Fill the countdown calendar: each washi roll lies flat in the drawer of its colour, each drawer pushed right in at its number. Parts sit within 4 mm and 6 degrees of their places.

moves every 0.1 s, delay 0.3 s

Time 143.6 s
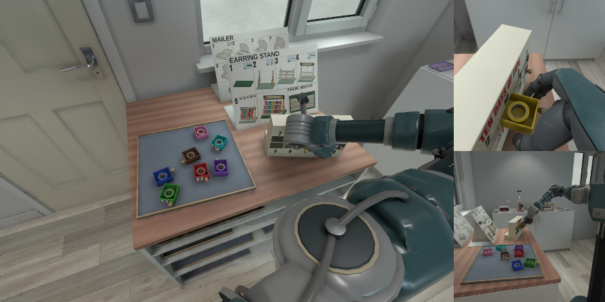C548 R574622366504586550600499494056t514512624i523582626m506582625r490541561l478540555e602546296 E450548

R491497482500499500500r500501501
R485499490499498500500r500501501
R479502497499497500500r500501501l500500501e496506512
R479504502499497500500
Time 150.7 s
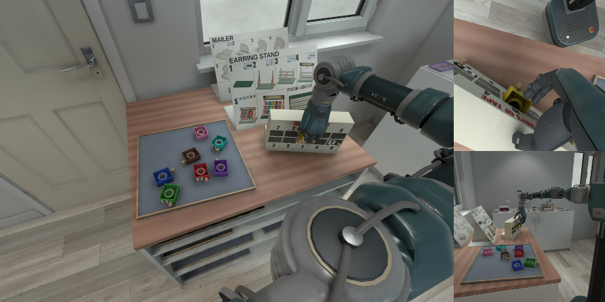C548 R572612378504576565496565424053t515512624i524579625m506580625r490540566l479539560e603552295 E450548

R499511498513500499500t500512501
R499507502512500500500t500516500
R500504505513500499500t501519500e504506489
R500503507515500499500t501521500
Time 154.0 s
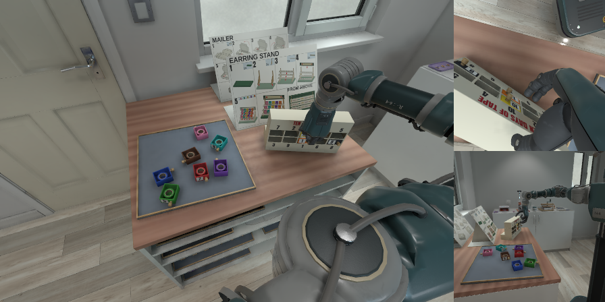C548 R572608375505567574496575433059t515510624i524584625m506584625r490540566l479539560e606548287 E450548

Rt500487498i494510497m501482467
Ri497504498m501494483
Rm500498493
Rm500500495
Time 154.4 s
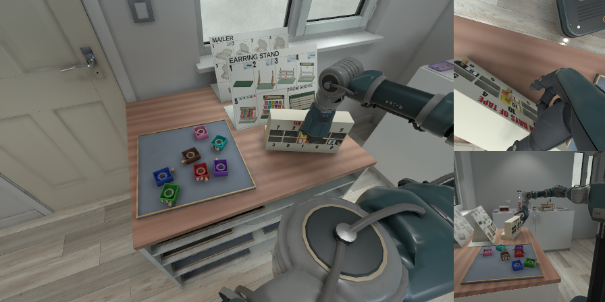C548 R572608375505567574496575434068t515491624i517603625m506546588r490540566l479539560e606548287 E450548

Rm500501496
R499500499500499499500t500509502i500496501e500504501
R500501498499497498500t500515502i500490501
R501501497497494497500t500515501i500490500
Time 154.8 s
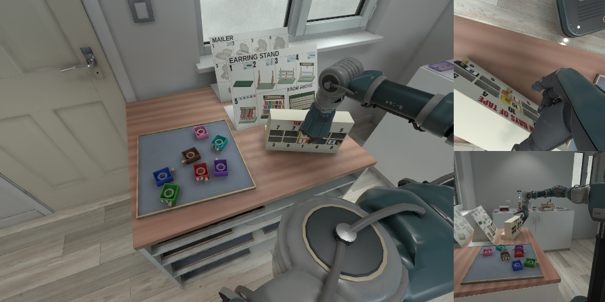C548 R572608375505567574496575434070t515488623i515602625m506543576r490540566l479539560e606548287 E450548

R503502495494490495500t500511500
R503503493492486494500t500509500i500493499
R504505492492485492500t500512500i500490500
R504505492493485491500t500511500i500489500
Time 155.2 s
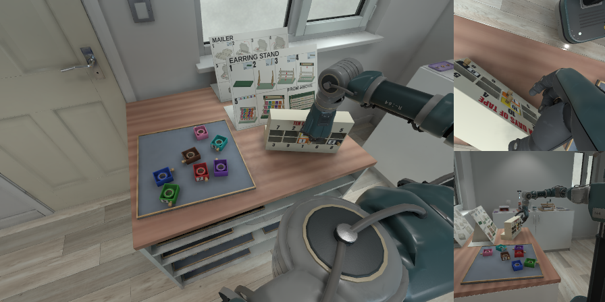C548 R572608374503569573503573431049t515503625i515590626m506544575r490540566l479539560e606549287 E450548

R504505493493485491500t500509500i500489500
R503505493493485491500t500508500i500488500e497496507
R503506493494485490500t500509500i500489500e497498507
R503507494495485489500t500508500i499494500
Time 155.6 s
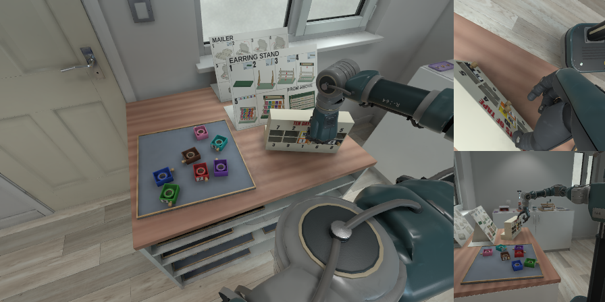C548 R574611371496576564526563427031t515516625i515579626m506544575r490540566l479539560e605546288 E450548

R503508494495485489500t500504500i499496500
R503508494496485488500t500503499i500494499r500500499
R503508495497485488500i500498500r499500500
R502509496498485488500t500501500
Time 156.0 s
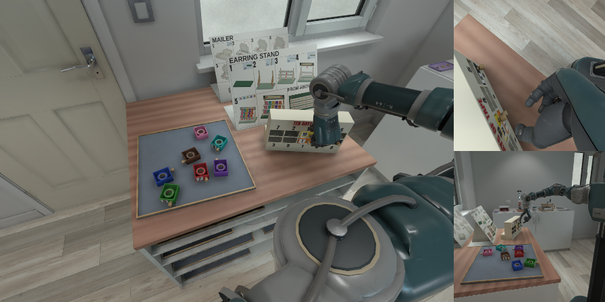C548 R576614368494582556551551430016t515525625i515568626m506544575r490540566l479539560e604544290 E450548

R501510497498486488500i500502500
R501511498499486487500
R501511500500486487500r501500500e497499508
R500511502501485488500
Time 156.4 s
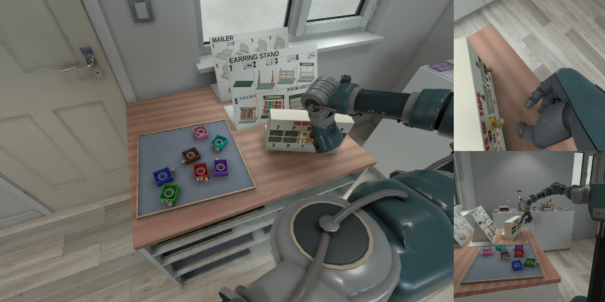C548 R577618366497586552572538442013t515527624i515566626m506544574r490540566l478539560e603541293 E450548

R499511504502486488500
R499511505503486487500
R499510506504486488500
R498509507505486488500
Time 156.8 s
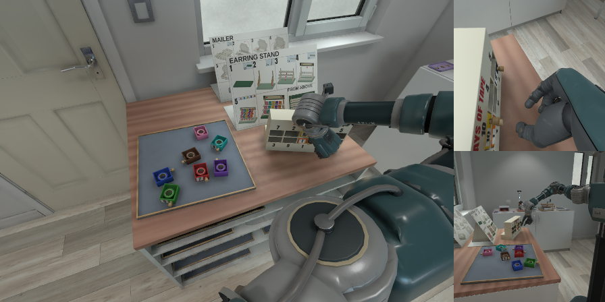C548 R578623367501586552589523460013t515527625i515566625m506544575r490540566l478539560e601540296 E450548

R498509507506486489500
R498509507507487490500
R498507506506490492500
R498504504504493495500
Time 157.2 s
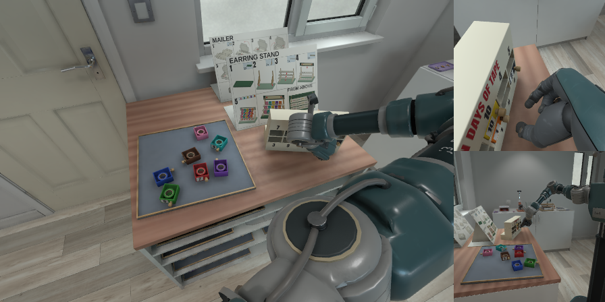C548 R578627370505582557598508480013t515527625i515566625m506544575r490540566l479539560e598539301 E450548

hold
hold
R499499499
hold
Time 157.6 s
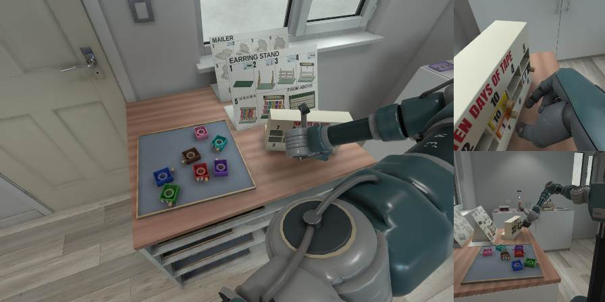C548 R577630373504577564600500494013t515527625i515566625m506544575r490540566l479539560e596539305 E450548

hold
R500500500
R500501502
R500502505
R499503507
R499503508
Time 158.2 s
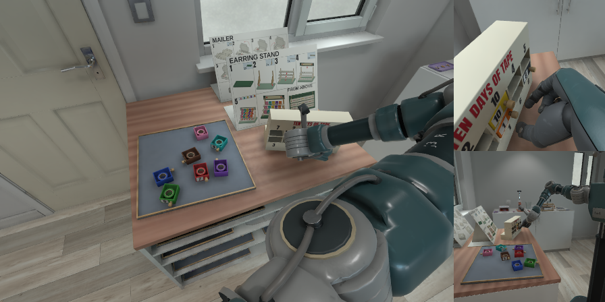C548 R577630373504577564600500493013t515527625i515566625m506544575r490540566l479539560e596540306 E450548

R499503507t500504500i500498500
R500502505t500506500i500495500
R500501503t500506500
Rt500505500i500495500
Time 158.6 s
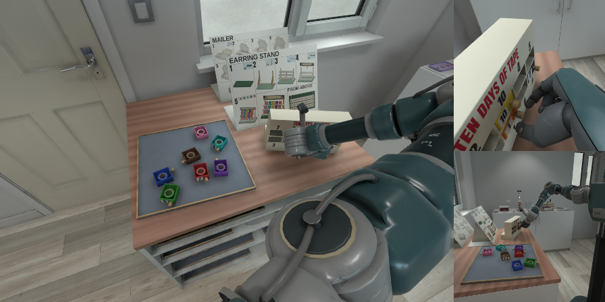C548 R577631376504577564600500493013t515527625i515566625m506544575r490540566l479539560e595541307 E450548

R499500500t500505500i500495500
Rt500505500i501495500
Rt500500499
Rt501511496i502490496m500500498r500500499l500500499
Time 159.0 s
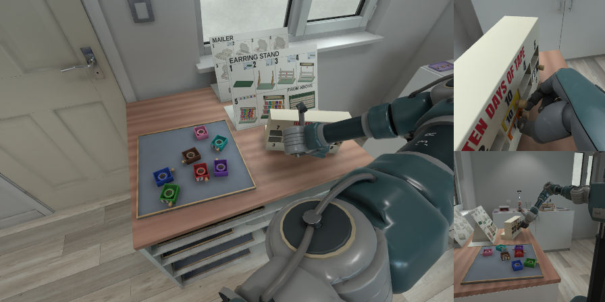C548 R578632378504577564600500493004t515534625i516561625m506544575r490540566l479539560e595541308 E450548

Rt502521491i503480491m500500497r500500497l500500497
Rt503529487i505474487m500500497l501500497
Rm500500497r500500497
Rm500500497r499500497l501501498
Rt503527488m500500497l500500498
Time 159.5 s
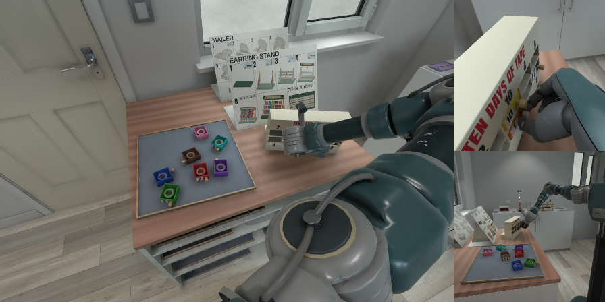C548 R577632378504577564600500493000t515536624i516557625m506544573r491540565l478539559e594541309 E450548

Rm500500497r500500497l500500498
Rm500500497l500500498
R499499498m500500497r500501497l500501498
R499499496
R499499494m500500497r500501498l500501498
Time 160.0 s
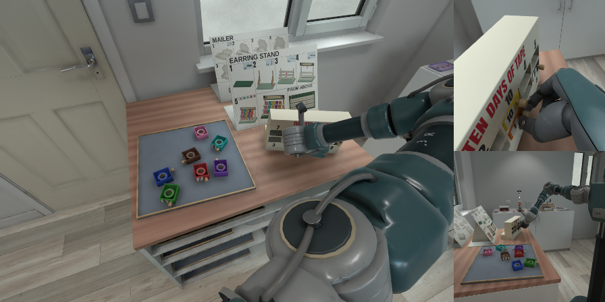C548 R577632378504577564600500493000t515537624i516557625m506545568r490540560l479540555e594541309 E450548

R500499493
R500499492
R500499492m500500498r499501499l500501499
R499499492e502503497
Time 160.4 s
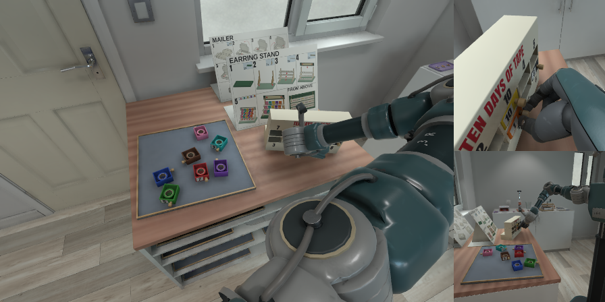C548 R577632377504577564600500493000t516537624i516557625m506545565r490541558l478541552e594541308 E450548

R499499492
R500499492
R500499492
R500499492
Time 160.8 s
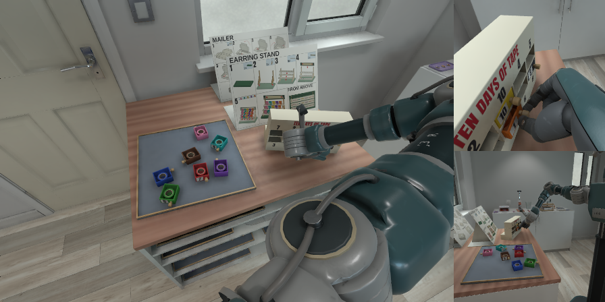C548 R577632375504577564600500494000t516537624i516557625m506545563r490542556l478542551e595541307 E450548

R500499492500500499500
R500499493
R499500494
R500500495
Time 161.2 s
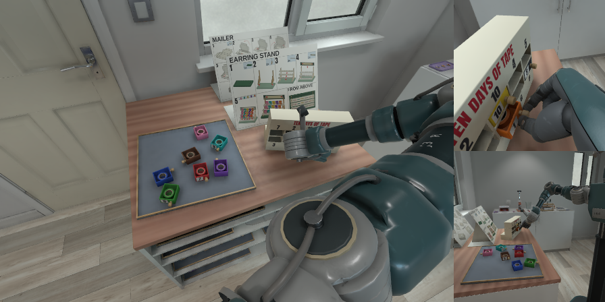C548 R577632373504577564600500494000t516537624i516557625m506545562r490542556l478542551e596541306 E450548

hold
R500499496
hold
hold
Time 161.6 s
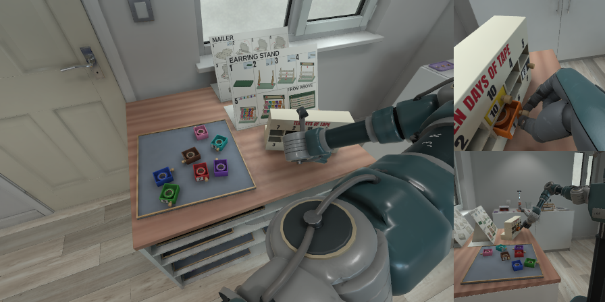C548 R577632372505577564600499494000t516537624i516557625m506545562r490542556l478542551e596541306 E450548

R500499498
R500499500
R500499502
R500499505
R500499507
R500500509
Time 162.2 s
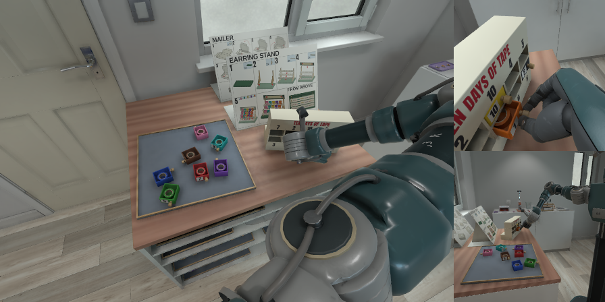C548 R577632372505577564600499493000t515537624i516557625m506545562r490542556l478542551e596540306 E450548

R499500511
R499499511
R499499510
R499499508
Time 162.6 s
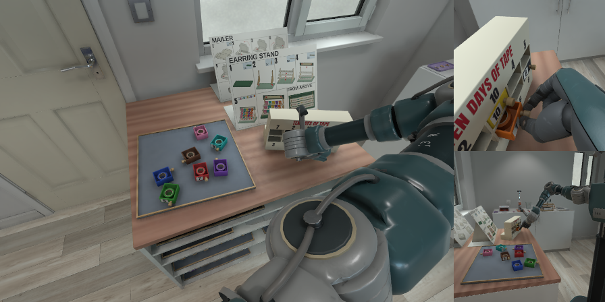C548 R577632375505577563600499493000t514537624i516557625m506545562r490542556l478542551e595541308 E450548

R499499506t506526488r500501499
hold
R498499503
hold
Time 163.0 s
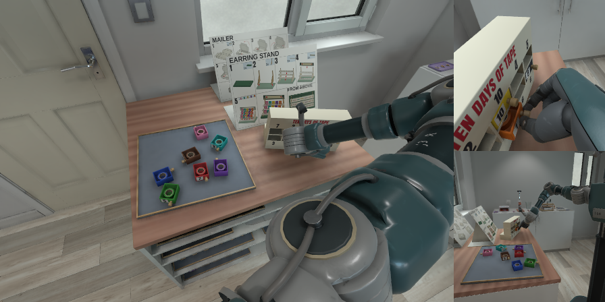C548 R578632377505577563600499493000t514537624i516557625m506545562r490542556l478542551e595542309 E450548

hold
hold
Rt503513496i503486495
Rt499500500i500499500
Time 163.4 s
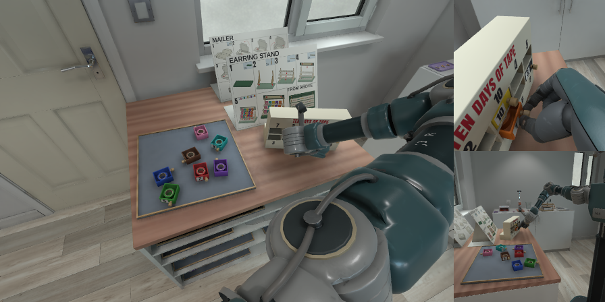C548 R578632378505577564600499493000t514538623i516558625m506545562r490543556l478542551e594542309 E450548

R499499501t500499500i500501500
Rt500499500i499501500
Rt501498499i500501499
Rt501497500i500502500
Rt501492500i499507499m500499504r500499504l501498502
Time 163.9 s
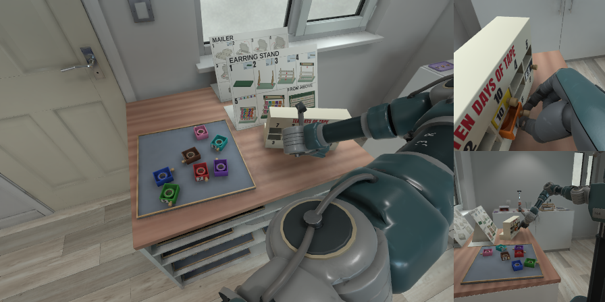C548 R577632378505577564600499493002t514536624i516560626m506545562r490543556l478542551e595542309 E450548

Rt501490501i499506500l500499503
Rt502490501i499503500m500499508r500497504l501498505
Rt503493501m500500504r500499505l500499503
R499499499t503495501m500500503r500499505
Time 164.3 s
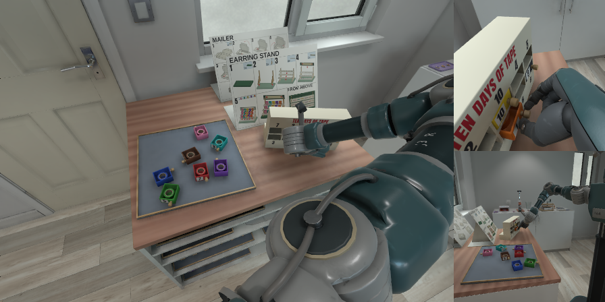C548 R578632378505577564600499494008t513532623i515564625m506544564r490542558l478541552e594542309 E450548

R499497497m500500502r500500504l500500502
R499494493t503498501
R499491489m500500502r500500502
R499489486t499503500m500500502r500500501l501500502
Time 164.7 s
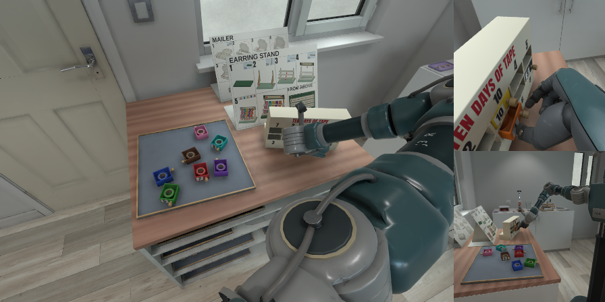C548 R577632378505577564600499494016t514524624i515567625m506543570r490540564l478540556e594542308 E450548

R499489485t498504499m500500502
R499491487m500500502
R498494490m500501502l500499501
R499496494t500501500
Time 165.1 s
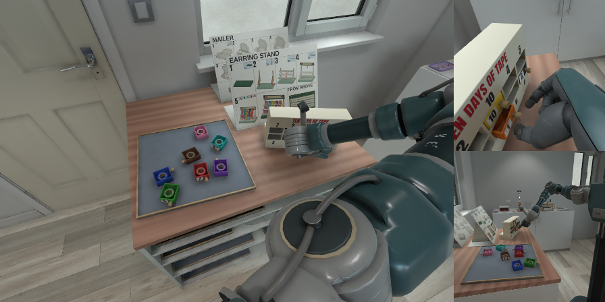C548 R577628374505577564600499494015t516524625i515566625m507543572r490540566l479540558e596539305 E450548

hold
hold
hold
Rt500499501i500502501
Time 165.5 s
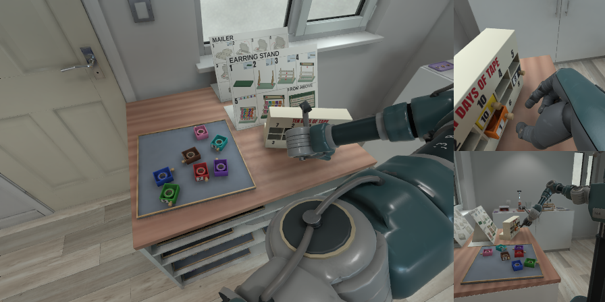C548 R577626370505577564600499494013t515527624i515566625m507543574r490540566l478539560e597537303 E450548

Rt500491502i500512502m499501510
Rt500477502i502523502m498513534
Rt500467499i505530499m498538546
Rt500471497i505524497m498557537
Ri507516497m502543516
Rt500493498m502525502
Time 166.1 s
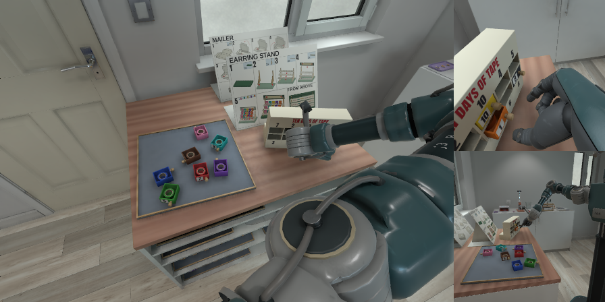C548 R577626370505577564600499494041t515512627i516585628m505549600r490540566l478539560e597537303 E450548

Rm502511499
hold
Rt500505501i500496501m500498500
R500497498499502501500t500506501i500494501m500495500
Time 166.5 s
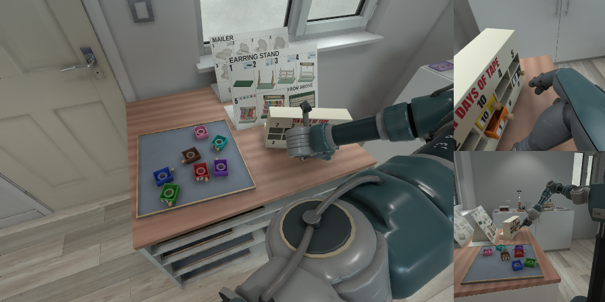C548 R577626370505577564600499494096t515489623i523606624m506602626r490540566l478539560e597537303 E450548

R501494496497504502500i500495501m500495500
R503490493494509504500t500504501m500499500e505501492
R505487490492512506500t500501500m500498500
R505485488491514507500
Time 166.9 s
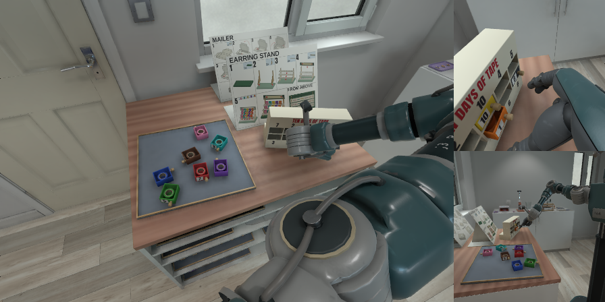C548 R577625370505578563600500492093t515493624i524600625m506602625r490540566l478539560e598537302 E450548

R505483489491515507500t500499500
R505482490491515508500
R506483492492515509500
R505483495493516510500
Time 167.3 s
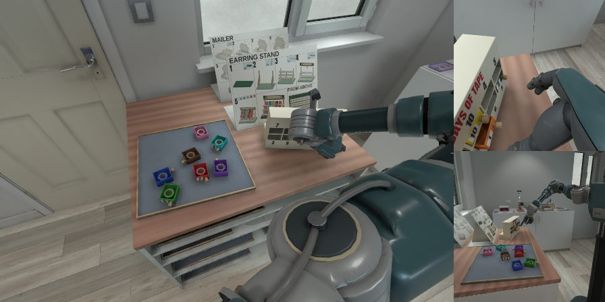C548 R579620366508585552596506474090t515495624i524600626m506599625r490540566l478539560e600537298 E450548

R504482498494516510500e502507498
R503483503494515510500e501510502
R502485507495515510500
R500489511496515511500
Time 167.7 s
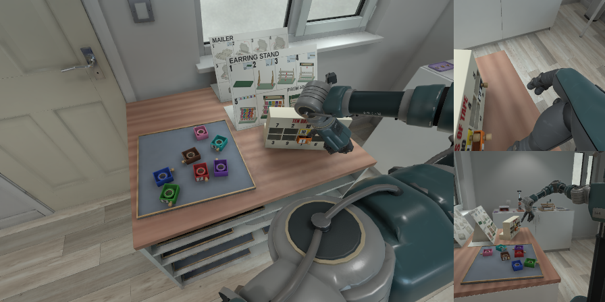C548 R582613363507591540586515452090t515494625i524600626m506599625r490540566l478539560e602537295 E450548

R498492515497515511500
R497494517498516511500
R496497517498516511500
R496498517499516511500
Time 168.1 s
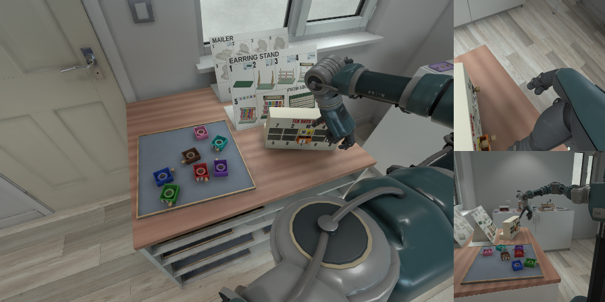C548 R583608366501594533570523433090t515494625i524600626m506599625r490540566l478539560e602540296 E450548

R495500517500515511500
R495500516501515510500
R496501516501516510500
R496501516502516511500
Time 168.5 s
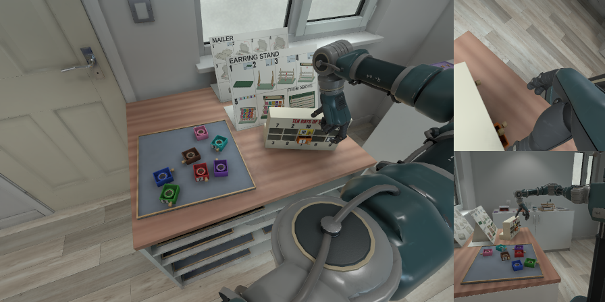C548 R581607373493595531548531418090t515494625i524600626m506599625r490540566l478539560e599544302 E450548

R495502516502516511500
R495502515503516510500
R495503514504516510500e496509508
R496502513504516510500
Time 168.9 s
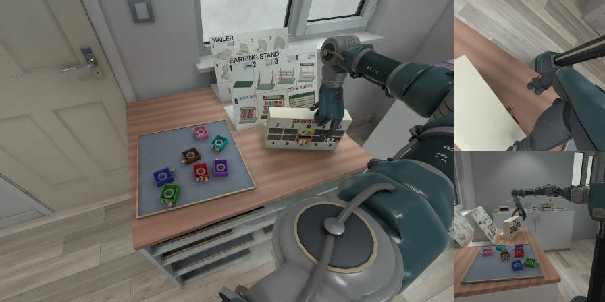C548 R579607381486593535523538410090t515494625i524600626m506599625r490540566l478539560e596546307 E450548

R496502513504515509500
R496502510504511506500
R496501506503507504500
R498500502501504503500
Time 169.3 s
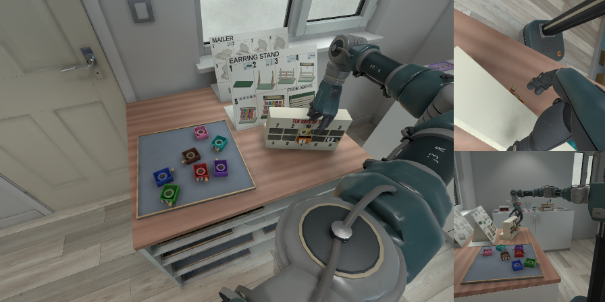C548 R577609387482588543496543410090t515494625i524600626m506599625r490540566l478539560e595549309 E450548

hold
hold
hold
R499500499t500504500i500496500m500496500
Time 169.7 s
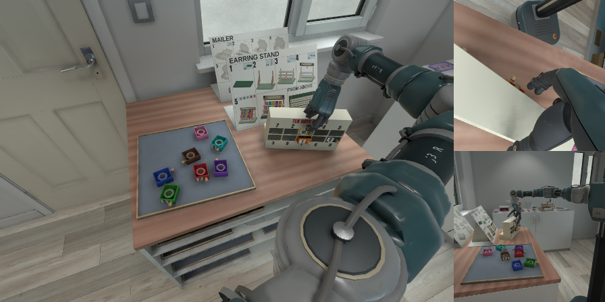C548 R576609390481586547484545412090t515494625i524600626m506599625r490540566l478539560e594550310 E450548

R499500500498499501500m500495500
R500502501495498502500t500504500i500496500m500495500
R500503502493498503500t500503500i500496500m500496500
R500504503492498504500t500503500i500499500m500498500
R500504503491497505500t500500499
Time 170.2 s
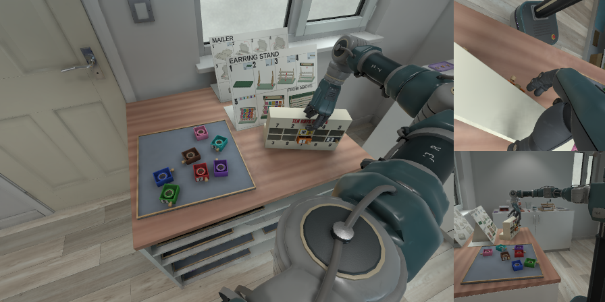C548 R576609391480587545485543411082t515498625i524596626m506595625r490540566l478539560e594550310 E450548

R500504502491497505500t500502500i500499500m500498500
R499503502492498504500t500508501i500495500m500495500r500500498l501501498
R499501501494498503500t500505500i500497500r500501500l501500500
Rt500508500i500493500m500495500r500500501
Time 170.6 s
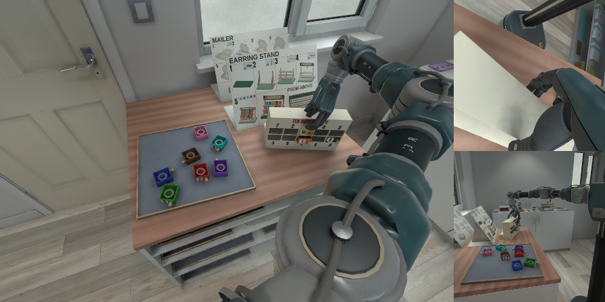C548 R576612392473590533486531406078t515501624i524594626m506593625r490540566l478539560e588551318 E450548

R500500498499499500500t500501499i500491500m500495500r500500501l500500501
Rt500503500i500497500m501500500
Ri500501500m500499500
Rt501511500i500498500m500496499r500500497l500500498
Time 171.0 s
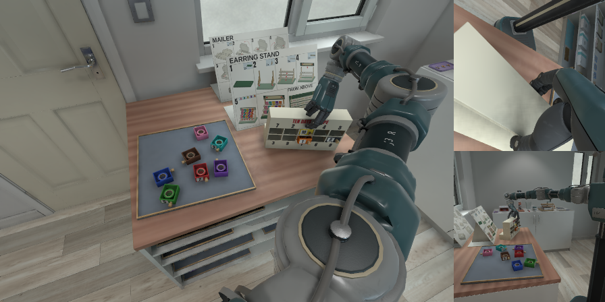C548 R576612392469591526487523404065t515508625i524588626m506588625r490540566l479539560e581553324 E450548

Rt501517499i500494500m500492499
Rt502516499i500492500m500491499r500500497l501500497
Rt502517498i499491500m500490499r500500497
Rr500500497l501501497
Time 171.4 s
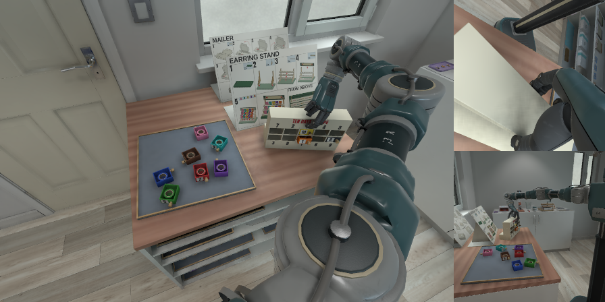C548 R576613392469591526487523403063t515509625i523587626m506587625r490540565l479539559e581553324 E450548

Rr500500497
Rr500500497l500500498
Rr500501497l500500498
hold
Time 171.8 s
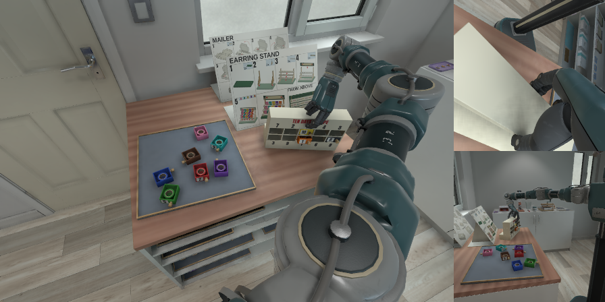C548 R576613392469592525488523403061t515510624i523586626m506586625r490540561l479540555e581553325 E450548

R499498498r500501498l500501498
R499496497
R499496496
R500496493r499501499l500501499
R500495490
